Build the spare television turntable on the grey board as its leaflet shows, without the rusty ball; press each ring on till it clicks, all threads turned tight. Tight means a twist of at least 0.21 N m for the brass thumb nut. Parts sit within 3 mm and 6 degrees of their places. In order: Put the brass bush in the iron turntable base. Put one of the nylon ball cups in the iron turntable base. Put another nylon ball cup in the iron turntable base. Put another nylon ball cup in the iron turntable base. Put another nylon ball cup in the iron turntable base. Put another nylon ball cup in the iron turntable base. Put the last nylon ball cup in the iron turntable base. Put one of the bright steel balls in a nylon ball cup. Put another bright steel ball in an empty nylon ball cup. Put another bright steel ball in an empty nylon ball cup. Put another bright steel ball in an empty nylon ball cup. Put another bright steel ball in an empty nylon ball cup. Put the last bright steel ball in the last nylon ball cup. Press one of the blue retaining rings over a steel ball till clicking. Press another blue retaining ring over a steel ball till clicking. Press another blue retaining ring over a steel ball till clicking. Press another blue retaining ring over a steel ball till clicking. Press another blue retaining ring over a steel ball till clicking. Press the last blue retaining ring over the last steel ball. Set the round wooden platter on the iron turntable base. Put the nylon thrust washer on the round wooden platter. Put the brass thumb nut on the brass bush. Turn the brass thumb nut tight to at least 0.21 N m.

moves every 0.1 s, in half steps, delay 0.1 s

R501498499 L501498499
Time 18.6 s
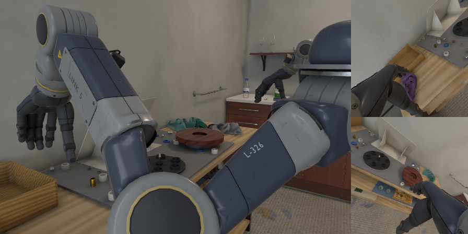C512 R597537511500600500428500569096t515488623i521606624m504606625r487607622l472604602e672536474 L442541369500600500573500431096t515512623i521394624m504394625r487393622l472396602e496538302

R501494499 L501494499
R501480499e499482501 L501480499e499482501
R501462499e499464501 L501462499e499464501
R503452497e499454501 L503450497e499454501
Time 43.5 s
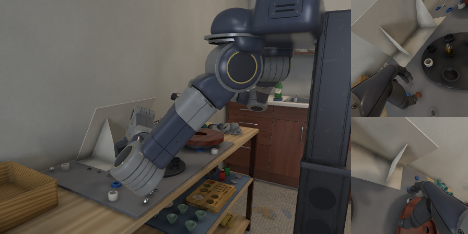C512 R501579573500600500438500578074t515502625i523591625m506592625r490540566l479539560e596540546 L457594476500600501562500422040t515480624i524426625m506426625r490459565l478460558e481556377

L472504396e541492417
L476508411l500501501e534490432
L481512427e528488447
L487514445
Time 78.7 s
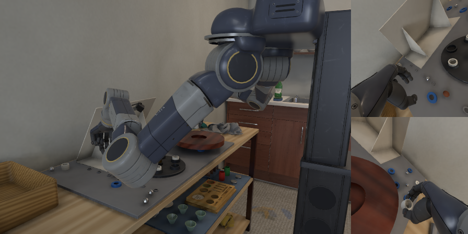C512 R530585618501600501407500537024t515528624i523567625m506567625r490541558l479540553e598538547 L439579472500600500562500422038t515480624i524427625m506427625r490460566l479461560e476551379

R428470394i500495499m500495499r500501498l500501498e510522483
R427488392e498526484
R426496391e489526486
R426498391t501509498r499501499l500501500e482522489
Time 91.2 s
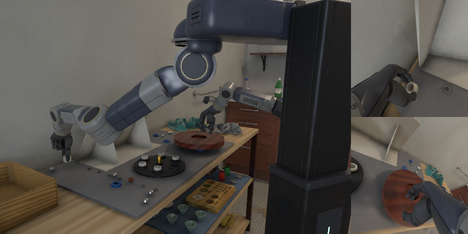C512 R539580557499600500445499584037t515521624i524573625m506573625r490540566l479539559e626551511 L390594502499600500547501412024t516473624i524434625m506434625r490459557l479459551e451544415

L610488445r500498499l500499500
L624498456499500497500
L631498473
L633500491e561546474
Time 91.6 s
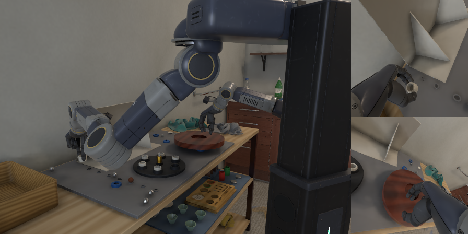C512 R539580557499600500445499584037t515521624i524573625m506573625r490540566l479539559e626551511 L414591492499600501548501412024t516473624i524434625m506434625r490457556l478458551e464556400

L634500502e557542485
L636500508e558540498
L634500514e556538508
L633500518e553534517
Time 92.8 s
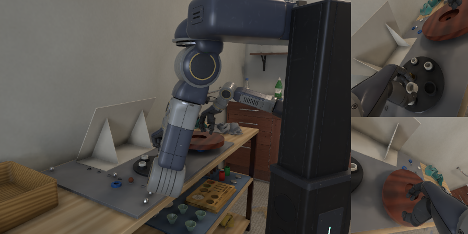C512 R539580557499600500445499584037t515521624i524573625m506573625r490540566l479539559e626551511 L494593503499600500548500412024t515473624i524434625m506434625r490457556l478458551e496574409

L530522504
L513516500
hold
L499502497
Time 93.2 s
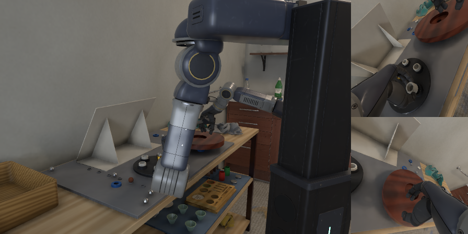C512 R539581557499600500445499584037t515521624i524573625m506573625r490540566l479539559e626551511 L500596504500600500548500412024t515473624i524434625m506434625r490457556l478458551e496574409

hold
hold
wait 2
L501500496m501506498
L499502496
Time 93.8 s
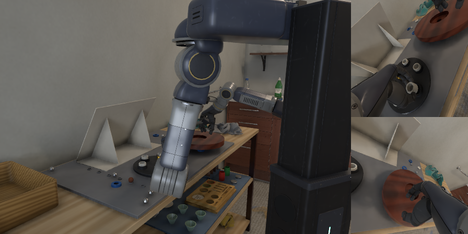C512 R539581557499600500446499584037t515521624i524573625m506573625r490540566l479539559e626551511 L500597504500600500548500412024t515473624i524434625m506434625r490457556l478458551e496574409

hold
hold
L501508498
L500518500
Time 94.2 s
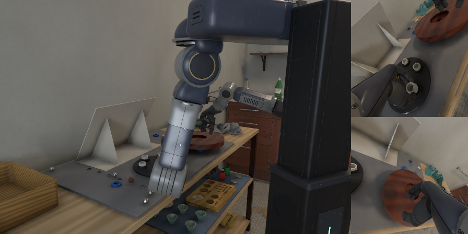C512 R539580557499600500446499584037t515521624i524573625m506573625r490540566l479539559e626551511 L500598504500600500548500412025t514473624i524434625m507434625r490457556l478458551e494574408

L501522498t501490498
L501518496
L501510496
hold
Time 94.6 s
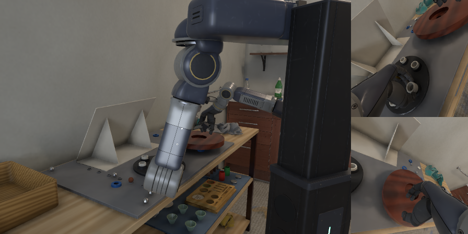C512 R539580557499600500446499584037t515521624i524573625m506573625r490540566l479539559e626551511 L499601504500600501548501412024t515473624i524434625m507435625r490457556l478458551e492573407

hold
L501500498500500500500
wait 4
Lt502490498i499505499m499505498
hold
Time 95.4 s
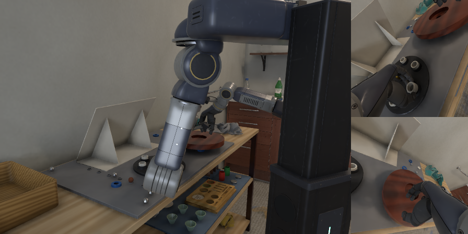C512 R539580557499600500446499584037t515521624i524573625m506573625r490540566l479539559e626551511 L499601504500600501548501412024t515473624i524434625m507435625r490457556l478458551e492573407

hold
Lt501493499i499504500m500503499
Lt500498500i500501500m500501500
L503502499498500499500t499501500i500499500m500499500
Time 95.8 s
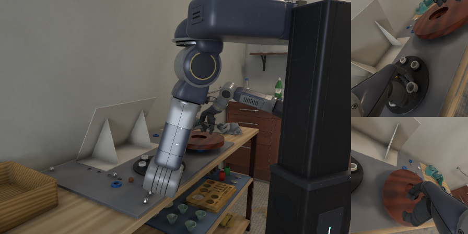C512 R539580557499600500446499584037t515521624i524573625m506573625r490540566l479539559e626551511 L499601504500600501548501412025t516474624i523433626m506435625r490457556l478458551e492573407

Lt499502499i500498499m500497500
Lt500503499i500497499m500496500
Lt500504500i500496500m500494501
Li500496500m501492501r500501502l500500503
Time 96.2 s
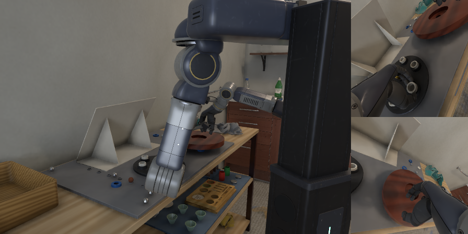C512 R539580557499600500445499584037t515521624i524573625m506573625r490540566l479539559e626551511 L500601504500600500548500412031t515477624i524430625m506433624r490457556l478458551e493573408

Lm501491502r500502506l501502505
L499500497t500502500i500498500m501492501r500501504l501503506
L499496497m500497500r500503504
L499490497m500502500r500502504l500500502
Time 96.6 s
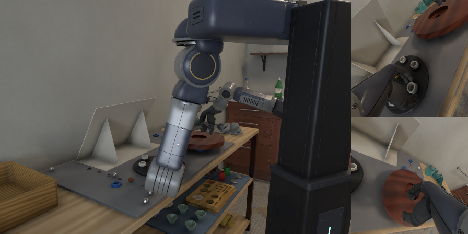C512 R539581557499600500446499584037t515521624i524573625m506573625r490540566l479539559e626551511 L499601504500600500548500412040t515480624i524427625m507424625r490459561l479461557e493573408

L494474494l500500502
L474462489500498500500i500499500m499500500r500499503
L433470478500492500500t500495500i500502500m499501499r500499501
L395486466500488500500t500501501i500499501m500501500r500499501
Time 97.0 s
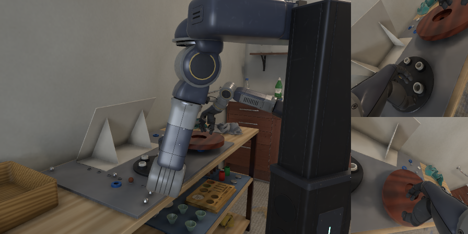C512 R539580557499600500446499584037t515521624i524573625m506573625r490540566l479539559e626551511 L495596503500600500549500413039t515480624i524426625m506425625r490460565l479461559e494573408

L378494460500486500500t500497500i500501500m500503500e462480456
L376498460500486500500t500501500i500501500m500502500
L378500460500486500500t500495500i500503500
L380498461499488502500t499500500i500499500
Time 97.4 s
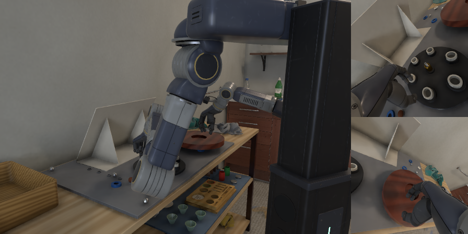C512 R539580557499600500445499584037t515521624i524573625m506573625r490540566l479539559e626551511 L469595495501600500558499418035t515478624i524428625m506428625r490460566l479461559e486569400

L380498463499488502500t500501500i500501500
L379500465500486500500t500502500m500501500
L376500466500486500500e458474488
L376498472501488503500t500499500m501500500e450468492
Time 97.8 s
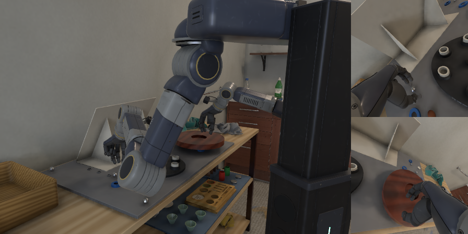C512 R539581557499600500446499584037t515521624i524573625m506573625r490540566l479539559e626551511 L438595486501600499566499425034t515478624i524429625m506429625r490460566l479461559e477563394

L377498479501488503500t500494499i500502500m500502500r500500499e445464501
L377498485500488500500t500499500i501500500m500499500r500500501
L375498495500490500500t500496500i500502500m500502500r500500499
L376498506501492503500t500502500i500499500m500500501r500500501
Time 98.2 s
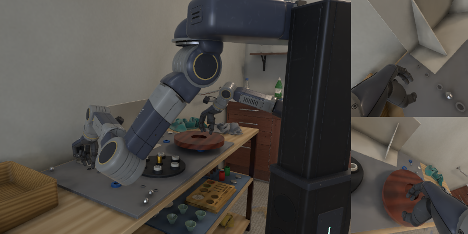C512 R539580557499600500446499584037t515521624i524573625m506573625r490540566l479539559e626551511 L410595483501600499572499431031t515475624i524430625m506429625r490460566l479461559e464555396

L381498524501494503500t500502500e435448552
L388500539i500499500
L400500549499498502500
L414504550m500500499
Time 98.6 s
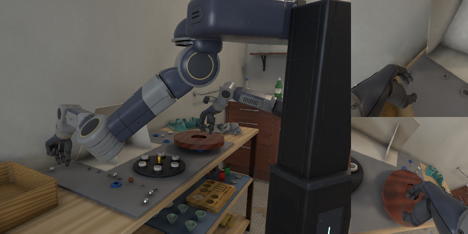C512 R539580557499600500445499584037t515521624i524573625m506573625r490540566l479539559e626551511 L388595489501600499574499433032t515476624i524429625m506429626r490460566l479461559e453546406

L431508545
L449514534
L468520521
L484522512
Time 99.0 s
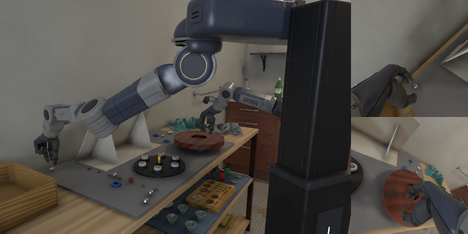C512 R539581557499600500446499584037t515521624i524573625m506573625r490540566l479539559e626551511 L373597499501600499575499433033t515477624i524429625m506429625r490460566l479461559e447537425

hold
L503502499
L503500497
hold
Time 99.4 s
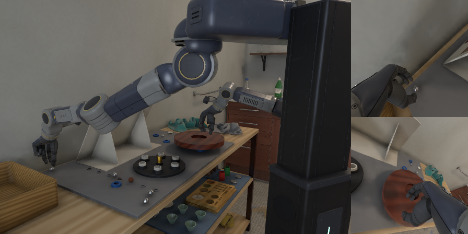C512 R539580557499600500446499584037t515521624i524573625m506573625r490540566l479539559e626551511 L371600500500600499575499433033t515477624i524429625m506429625r490460566l479461559e447535430

hold
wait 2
L504496499
L506496500
hold
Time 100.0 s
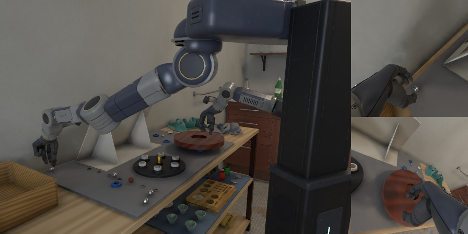C512 R539580557499600500446499584037t515521624i524573625m506573625r490540566l479539559e626551511 L371600500500600499575499433033t515477624i524429625m506429625r490460566l479461559e447535430

hold
L503500499
L503514499502500501500
L504528499t500497500i500504500m500503500
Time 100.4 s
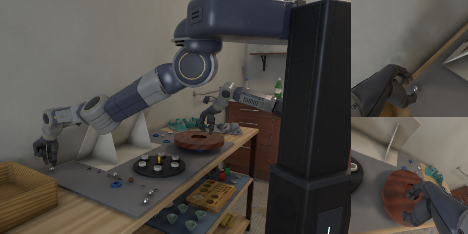C512 R539580557499600500445499584037t515521624i524573625m506573625r490540566l479539559e626551511 L372600500500600499575499433033t515477624i524429625m506429625r490460566l479461559e447536430

L504530499502500501500t500493500i500508500m500508500
L503524499t500496500i500502500m500501500r500500499
L503512499t500499500i500502500m500502500
L504502499t500497500i500505500m500504500
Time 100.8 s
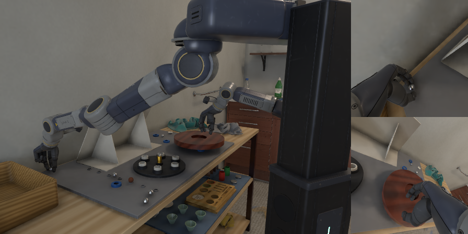C512 R539580557499600500446499584037t515521624i524573625m506573625r490540566l479539559e626551511 L372607500500600500575500433023t515472624i524434625m506433625r490460566l479461559e449537433

Li500505500m500504500
Lt500496500i500504500m500505500
Lt500499500m500501500
Lt500496499i499503499m500502499
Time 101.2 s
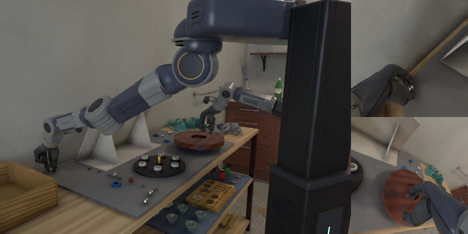C512 R539580557499600500446499584037t515521624i524573625m506573625r490540566l479539559e626551511 L372607500500600500575500433016t515469624i524439626m506438625r490460566l479461559e449537433

L503492497t501491497i499505498m500503498r500500497l500500497
L506470496t501490497i499505498m500504498l501500497
L511446493t501490497i499505498m500505498r500500497
L531442483r500500497l501499498e492506434
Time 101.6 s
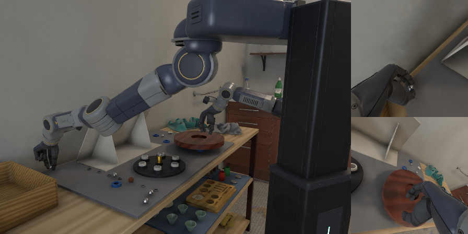C512 R539581557499600500445499584037t515521624i524573625m506573625r490540566l479539559e626551511 L372601500500600500575500433013t515467624i524440625m506439624r490460563l479461556e448537429

L552450469i499505499l500500498e500516416
L565458460r500500497l500500498
L584470449r500500497l500500498
L603484443
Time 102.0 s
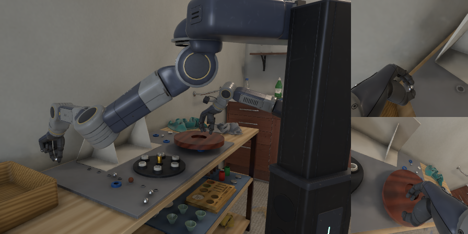C512 R539580557499600500446499584037t515521624i524573625m506573625r490540566l479539559e626551511 L386593491499600500575501434013t515467624i523440625m507439624r490460559l479460554e451544409

L617494452500502500500r500499498l500499498e554550423
L624498467499504497500
L628500487499506497500
L628500508499508497500r499499499l500499499e549538484
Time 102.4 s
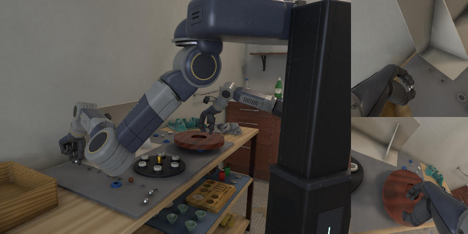C512 R539580557499600500445499584037t515521624i524573625m506573625r490540566l479539559e626551511 L408592484499600501574501432013t515467624i523440625m507439624r491459557l478459552e461552397

L624500526498510499500e535530501
L622500538498510499500e527526515
L619500547499510497500r500498499e520524530
L616500552499510497500e513520538
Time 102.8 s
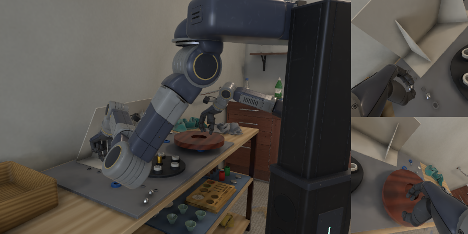C512 R539580557499600500446499584037t515521624i524573625m506573625r490540566l479539559e626551511 L435592490499600500569501428013t515467624i523440625m507439624r490458557l478458551e471560396

L605502551500510500500e508516540
L595506545500510500500e506514540
L579508536500508500500e505512535
L563512527500506500500e507508530
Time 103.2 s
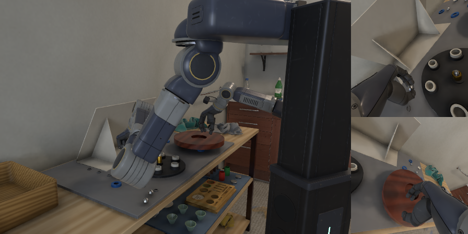C512 R539581557499600500445499584037t515521624i524573625m506573625r490540566l479539559e626551511 L459593502499600500563500422013t515467624i523440625m507439624r490457556l478458551e474565405

L543516518
L526518511501502498500
L511512504
hold
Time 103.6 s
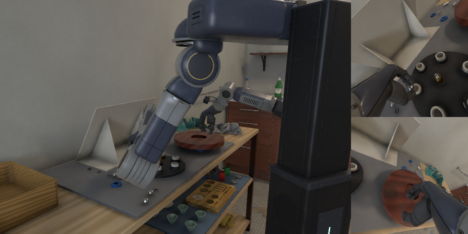C512 R539580557499600500445499584037t515521624i524573625m506573625r490540566l479539559e626551511 L465596505500600500562500421013t515467624i523440625m507439624r490457556l478458551e475566408

hold
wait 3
L499500497
hold
hold
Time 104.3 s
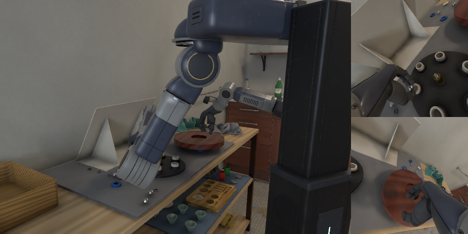C512 R539580557499600500446499584037t515521624i524573625m506573625r490540566l479539559e626551511 L465597505500600500562500421013t515467624i523440625m507439624r490457556l478458551e476566407

hold
L503506499
L502514501t500491498m499504499
L502512501
hold
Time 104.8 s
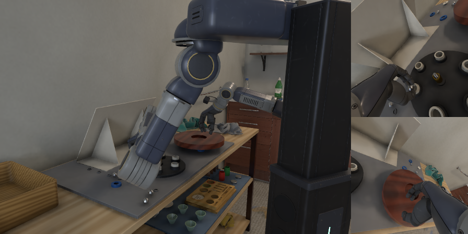C512 R539580557499600500446499584037t515521624i524573625m506573625r490540566l479539559e626551511 L465598505500600500562500421013t515468624i523440625m506439625r490457556l478458551e476566407

hold
Lt500493498i500504499m500503499
Lt500498500i500501500m500501500
L501498498t500501500i500499500m500499500
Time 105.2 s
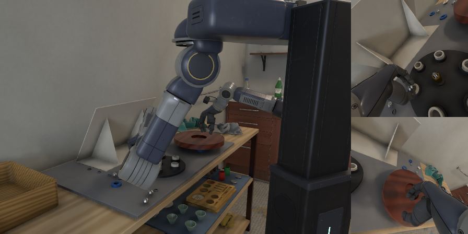C512 R539580557499600500446499584037t515521624i524573625m506573625r490540566l479539559e626551511 L465599505500600500562500421013t515468624i524440625m506439625r490457556l478458551e477567407

Lt500502500i500498500m500498500
Lt500503500i500496500m500496500
Lt500504500i500495500m500496500
Li500495500r500502503l500502504
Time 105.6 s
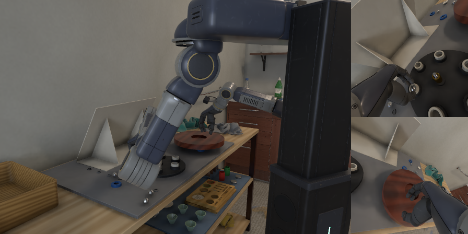C512 R539581557499600500446499584037t515521624i524573625m506573625r490540566l479539559e626551511 L465599505500600500562500421021t514471624i524436626m506435625r490457556l478458551e477567407

Lm500498500r500503504l500501503
Lt501501500r500502507l501502505
Lm501499500l501500503
Lr500501503l500500503
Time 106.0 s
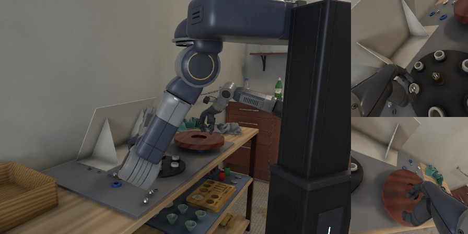C512 R539580557499600500446499584037t515521624i524573625m506573625r490540566l479539559e626551511 L465599505500600500562500421026t515473624i524433626m506433625r490460562l478461556e477567407

Lt500501500r500500502l500500502
L501494498r500500502
L496476494499506502500l500500501
L489462488499516502500t500501500i500499500m500499500r500500501l500500501
L468468475500538500500r500500501
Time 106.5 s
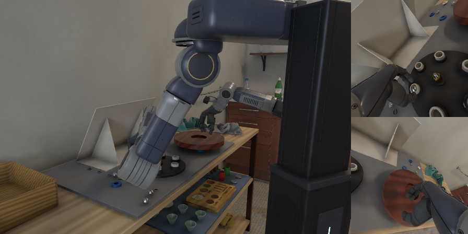C512 R539581557499600500446499584037t515521624i524573625m506573625r490540566l479539559e626551511 L464596505499600500559500419027t515474624i524433626m507432625r490460565l478460558e474565406

L451484463500558500500t500501500i500499500m500499500e446450438
L443494456500568500500t500501500i500499500
L443500454501570498500t500501500i500499500m500499500
L444502459501566498500t500501500i500499500
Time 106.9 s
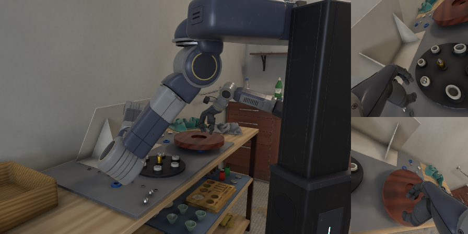C512 R539580557499600500446499584037t515521624i524573625m506573625r490540566l479539559e626551511 L455593498499600499526500403029t515475624i524431626m507431625r490460566l478460559e465556396

L447504462500562500500t500501500i500499500m500499500
L454512466500556500500t500501500
L461518471503548499500
L475526479503534499500
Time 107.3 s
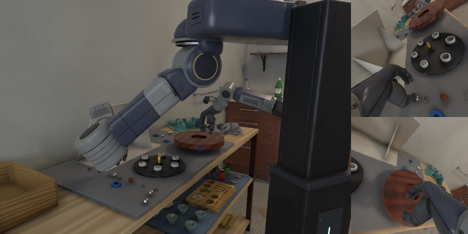C512 R539580557499600500446499584037t515521624i524573625m506573625r490540566l479539559e626551511 L443595489499600500475499403031t515476624i524430626m507430625r490460566l478460559e457545391

L487528487500520500500
L496518494
L501504498
hold
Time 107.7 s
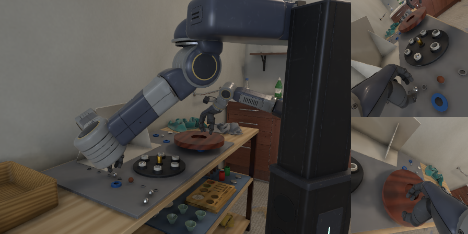C512 R539580557499600500446499584037t515521624i524573625m506573625r490540566l479539559e626551511 L440600487500600500463500407031t515476624i524430626m507430625r490460566l478460559e457546393

hold
hold
hold
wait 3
L502516501
